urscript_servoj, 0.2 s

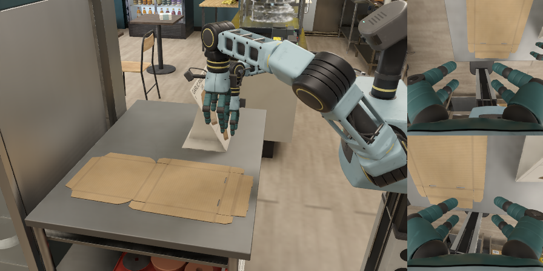R joints 99 46 -93 96 -75 83 -41, 498 -153 161, -1 21 -98, 0 -98 -21, 57, tips 19 -35 119, 19 38 124, -19 38 124, -19 -38 124. L joints 143 19 -127 74 -40 93 -50, 490 122 348, 0 0 -100, 0 -100 0, 56, tips 19 34 119, 19 -38 123, -19 -38 123, -19 38 123. Torso joints 742. Base. Camera 327 989 771, 20 -85 -48, -97 -23 0
servoj([1.7310, 0.7997, -1.6305, 1.6726, -1.3176, 1.4560, -0.7074]) # right
rq_move(125) # right
set_thumb([0.019, -0.035, 0.119]) # right
set_index([0.019, 0.038, 0.124]) # right
set_middle([-0.019, 0.038, 0.124]) # right
set_ring([-0.019, -0.038, 0.124]) # right
servoj([2.4941, 0.3286, -2.2126, 1.2999, -0.6945, 1.6249, -0.8680]) # left
rq_move(128) # left
set_thumb([0.019, 0.034, 0.119]) # left
set_index([0.019, -0.038, 0.123]) # left
set_middle([-0.019, -0.038, 0.123]) # left
set_ring([-0.019, 0.038, 0.123]) # left
set_torso([0.742])
set_base([0.000, 0.000, 0.0000])

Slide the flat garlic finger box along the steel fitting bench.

servoj([1.7024, 0.7839, -1.6434, 1.6445, -1.3384, 1.4264, -0.7253]) # right
rq_move(172) # right
set_thumb([0.019, -0.024, 0.110]) # right
set_index([0.019, 0.027, 0.111]) # right
set_middle([-0.019, 0.027, 0.111]) # right
set_ring([-0.019, -0.027, 0.111]) # right
servoj([2.4256, 0.4037, -2.2160, 1.4159, -0.7585, 1.4997, -0.8424]) # left
rq_move(171) # left
set_thumb([0.019, 0.024, 0.110]) # left
set_index([0.019, -0.026, 0.110]) # left
set_middle([-0.019, -0.026, 0.110]) # left
set_ring([-0.019, 0.026, 0.110]) # left
set_base([0.000, 0.000, 0.0001])
